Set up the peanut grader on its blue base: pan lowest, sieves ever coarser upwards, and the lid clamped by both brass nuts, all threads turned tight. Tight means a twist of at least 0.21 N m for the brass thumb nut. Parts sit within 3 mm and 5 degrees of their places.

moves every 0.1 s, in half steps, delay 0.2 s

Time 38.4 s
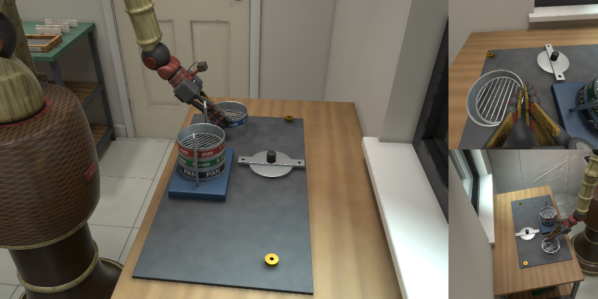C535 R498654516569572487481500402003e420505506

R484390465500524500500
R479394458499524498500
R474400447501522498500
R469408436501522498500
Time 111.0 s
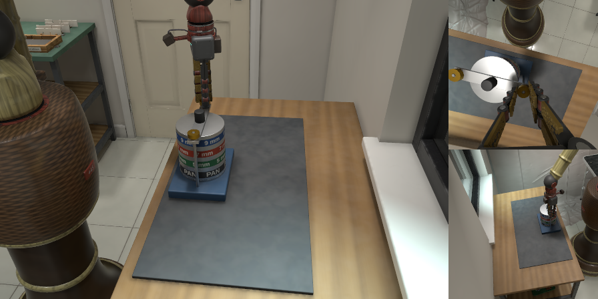C535 R486627490499600500507500600027e413482479

R500496500500626500500
R500496500502626499500
R499496498501626498500
R499496498499626498500
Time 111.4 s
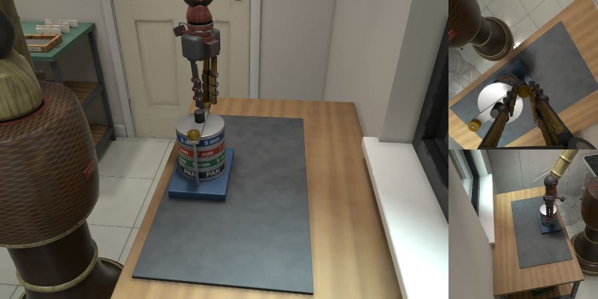C535 R486627490500600500582500557027e413482479

R499496498500626500500
R499496498500626500500
R499496498500626500500
R499496498500626500500
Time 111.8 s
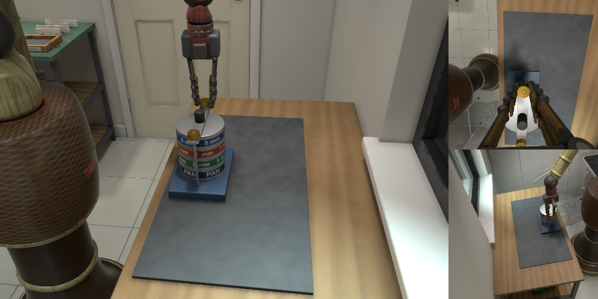C535 R486627490500600500596500472027e413482479

R499496498500616500513
R499496498500572500500
R498496499499524498500
hold
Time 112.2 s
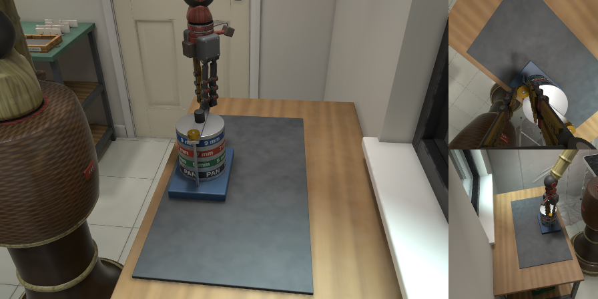C535 R486627490500600500544500410027e413482479

R498496499500496500500
hold
hold
hold
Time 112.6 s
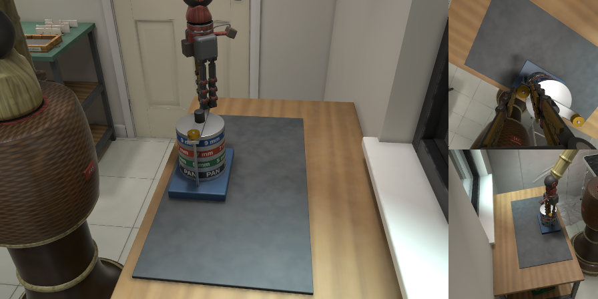C535 R486627490500600500542500409040e413482479

hold
hold
R498496499500452500500
R498496499500402500500
R498496499500376500500
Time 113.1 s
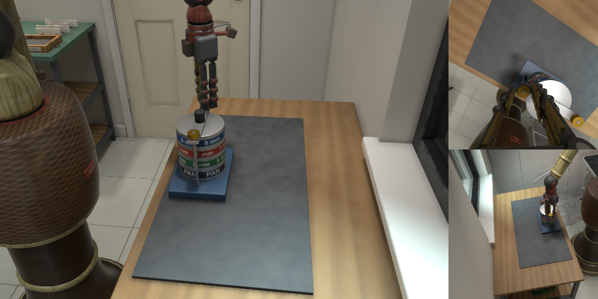C535 R486627490500600500552500414040e413482479

R497498497500376500500
R497498497500376500500
R497498497500376500500
R498496499500374500500
